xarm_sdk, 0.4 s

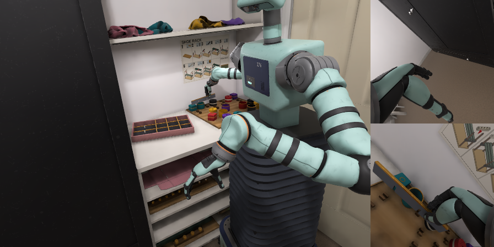R 53 -708 106, 0 0 -100, 27 -96 0, 0, tips 12 33 104, 18 45 105, 3 45 105. L 416 309 163, 0 0 -100, -100 0 0, 81, tips 13 10 103, 18 -89 104, 3 -90 105. Base. Camera 554 799 590, -18 -90 -40, -97 24 -9
right.set_servo_cartesian([53.4, -708.3, 106.4, 180.0, 0.1, 15.6])
right.set_gripper_position(0)
right.move_thumb(12.5, 32.7, 104.2)
right.move_index(18.5, 45.3, 105.3)
right.move_middle(2.9, 45.4, 105.4)
left.set_servo_cartesian([416.1, 309.3, 163.0, 179.9, 0.0, -90.0])
left.set_gripper_position(850)
left.move_thumb(12.7, 10.3, 103.3)
left.move_index(17.8, -89.0, 104.3)
left.move_middle(3.5, -89.5, 105.2)
base.move(0.0, 0.0, 0.0)

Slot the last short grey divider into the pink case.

right.set_servo_cartesian([119.9, -686.8, 107.4, 179.5, -0.5, 26.0])
right.move_thumb(13.6, 43.8, 100.2)
right.move_index(17.5, 37.7, 102.3)
right.move_middle(3.3, 40.9, 103.4)
left.set_servo_cartesian([416.4, 309.4, 162.9, 179.9, 0.0, -90.0])
base.move(0.0, -0.2, 0.0)
